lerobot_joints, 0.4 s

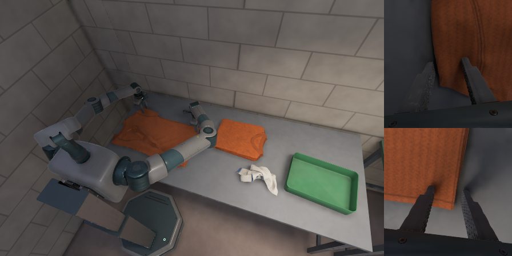R joints 72 35 -91 72 -101 74 -49, 700 -283 18, 0 0 -100, 100 -4 0, 46. L joints 73 21 -88 49 80 -76 -63, 768 232 20, 0 1 -100, -100 4 0, 46. Torso joints 774. Base. Camera -151 -667 1342, 52 27 -81, 33 -94 -10
{"right_j1.pos": 72.1, "right_j2.pos": 35.0, "right_j3.pos": -91.3, "right_j4.pos": 71.9, "right_j5.pos": -101.1, "right_j6.pos": 74.3, "right_j7.pos": -48.8, "right_grip.pos": 36, "left_j1.pos": 72.7, "left_j2.pos": 20.9, "left_j3.pos": -88.3, "left_j4.pos": 49.2, "left_j5.pos": 80.2, "left_j6.pos": -76.1, "left_j7.pos": -62.9, "left_grip.pos": 36, "t1.pos": 774.3, "forward.pos": 0.0, "left.pos": 0.0, "turn_left.pos": 0.0}

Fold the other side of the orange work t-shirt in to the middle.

{"right_j1.pos": 71.6, "right_j2.pos": 34.6, "right_j3.pos": -91.4, "right_j4.pos": 71.1, "right_j5.pos": -101.3, "right_j6.pos": 73.7, "right_j7.pos": -49.1, "right_grip.pos": 36, "left_j1.pos": 72.1, "left_j2.pos": 20.4, "left_j3.pos": -88.2, "left_j4.pos": 48.0, "left_j5.pos": 80.0, "left_j6.pos": -75.4, "left_j7.pos": -63.6, "left_grip.pos": 36, "t1.pos": 774.2, "forward.pos": 0.0, "left.pos": 0.0, "turn_left.pos": 0.0}
